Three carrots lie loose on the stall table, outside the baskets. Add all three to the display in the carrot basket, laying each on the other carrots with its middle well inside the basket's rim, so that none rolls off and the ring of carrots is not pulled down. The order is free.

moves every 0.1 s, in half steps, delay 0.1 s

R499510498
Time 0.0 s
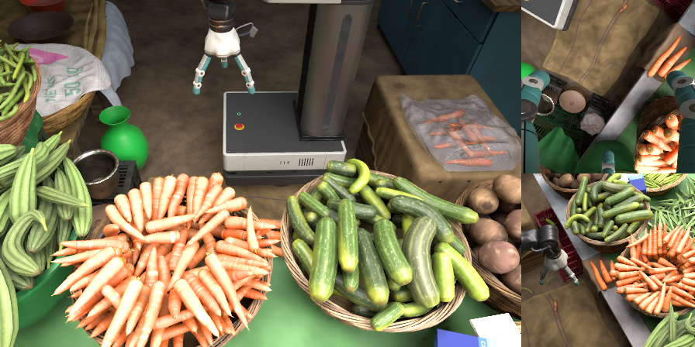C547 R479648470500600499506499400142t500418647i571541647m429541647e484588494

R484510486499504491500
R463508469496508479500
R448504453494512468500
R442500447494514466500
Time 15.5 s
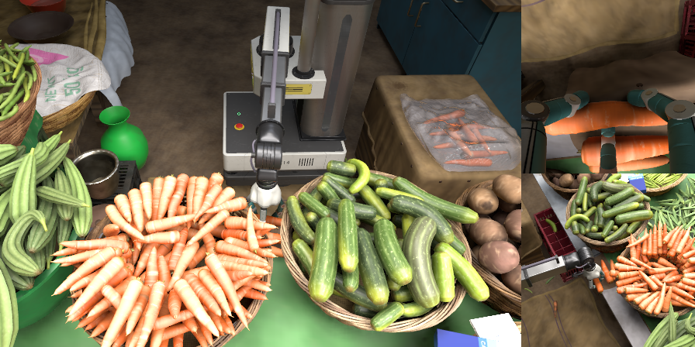C547 R509743426498599486579493439045t500466647i530517646m481511651e510684461

R501488509461500506500
R501484509458498506500
R500476512458498506500
R503472515460498504500
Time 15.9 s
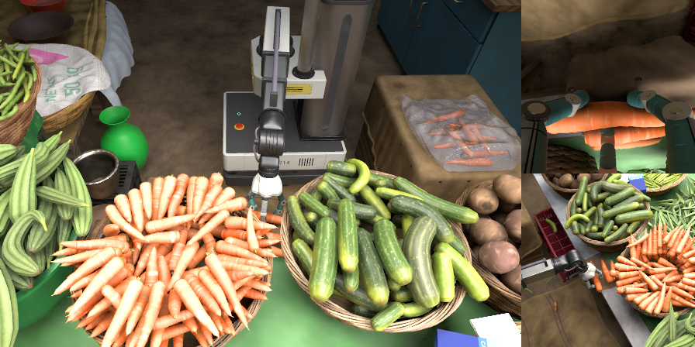C547 R509739427495592460580480444045t500466648i528518648m480511651e512684479

R503464519460498504500
R505460523460498504500
R506458532460496504500
R508458535463494505500
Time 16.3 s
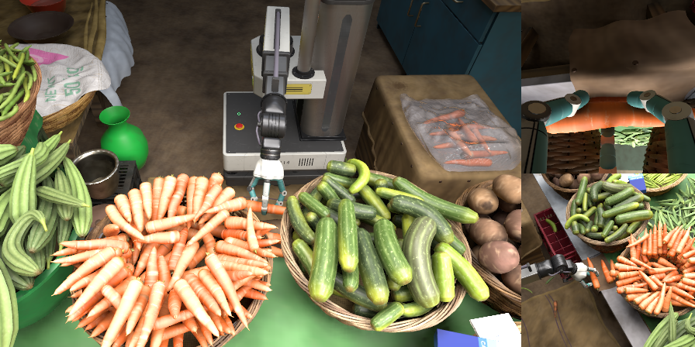C547 R510729430493577436582468452045t500466648i528518648m480511651e514683497

R505474526476496504500
hold
hold
hold
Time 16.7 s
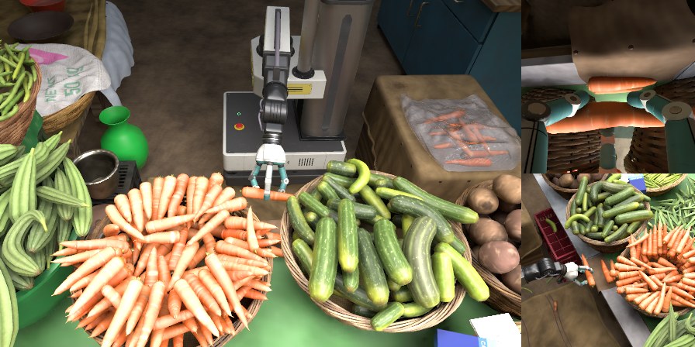C547 R511723434493567426583463459045t500466648i528518648m480511651e515683505

hold
hold
R499506498
R499500498
R499490498e506482506
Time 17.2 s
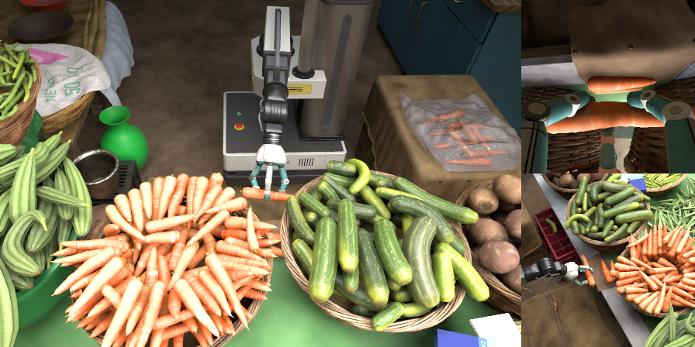C547 R511723434493567426583463459045t500466648i528518648m480511651e515683505

R498480501e506472506
R498470501e506462506
R499460498e506456506
R499452498e507452507
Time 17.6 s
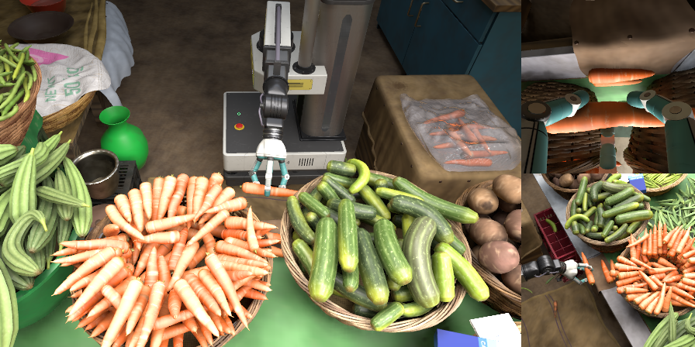C547 R511716434493567426583463459045t500466648i528518648m480511651e515676505

R499448498e507452510
R499450498502500499500e505452508
R499452498e507454507
R499454498e506454506
